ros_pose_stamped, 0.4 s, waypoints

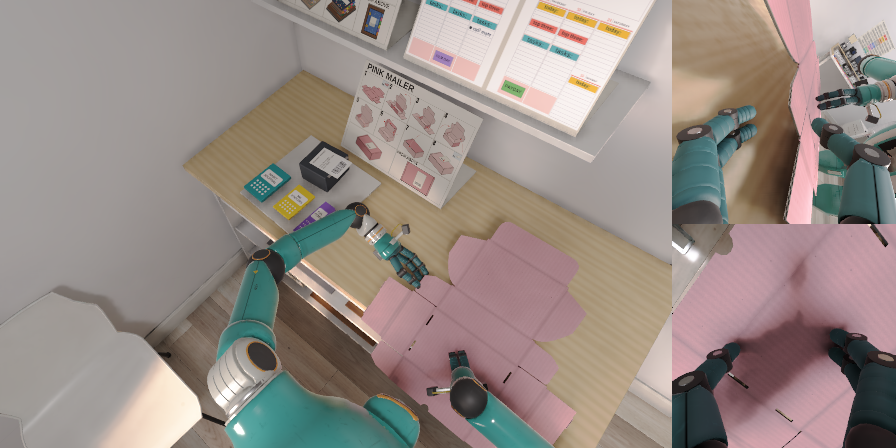R 380 -42 20, 36 14 -92, 61 71 35, 100, tips 0 -59 145, 12 58 146, -12 59 146. L 520 194 64, -4 -92 -39, -70 -25 66, 61, tips 0 40 146, 12 -39 147, -12 -39 147. Base. Camera 33 -82 1190, 36 42 -84, 66 -75 -9
right_pose: {position: {x: 0.3796, y: -0.0419, z: 0.0204}, orientation: {x: 0.357, y: 0.913, z: 0.135, w: 0.142}}
right_gripper: {position: 0.0997}
right_thumb: {thumb_x: 0.0000, thumb_y: -0.0586, thumb_z: 0.1454}
right_index: {index_x: 0.0115, index_y: 0.0578, index_z: 0.1464}
right_middle: {middle_x: -0.0115, middle_y: 0.0587, middle_z: 0.1462}
left_pose: {position: {x: 0.5201, y: 0.1936, z: 0.0641}, orientation: {x: 0.767, y: -0.328, z: 0.195, w: 0.516}}
left_gripper: {position: 0.0613}
left_thumb: {thumb_x: 0.0000, thumb_y: 0.0398, thumb_z: 0.1455}
left_index: {index_x: 0.0115, index_y: -0.0387, index_z: 0.1465}
left_middle: {middle_x: -0.0115, middle_y: -0.0386, middle_z: 0.1465}
base: {forward: 0.0000, left: 0.0000, turn_left: 0.000}

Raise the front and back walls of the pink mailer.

right_pose: {position: {x: 0.3803, y: -0.0427, z: 0.0160}, orientation: {x: 0.354, y: 0.917, z: 0.121, w: 0.136}}
right_gripper: {position: 0.1016}
right_thumb: {thumb_x: 0.0000, thumb_y: -0.0601, thumb_z: 0.1454}
right_index: {index_x: 0.0115, index_y: 0.0581, index_z: 0.1464}
right_middle: {middle_x: -0.0115, middle_y: 0.0581, middle_z: 0.1464}
left_pose: {position: {x: 0.5200, y: 0.1191, z: 0.0631}, orientation: {x: 0.702, y: -0.348, z: 0.187, w: 0.593}}
left_gripper: {position: 0.0618}
left_thumb: {thumb_x: 0.0000, thumb_y: 0.0408, thumb_z: 0.1455}
left_index: {index_x: 0.0115, index_y: -0.0390, index_z: 0.1465}
left_middle: {middle_x: -0.0115, middle_y: -0.0390, middle_z: 0.1465}
base: {forward: -0.0001, left: 0.0000, turn_left: 0.000}
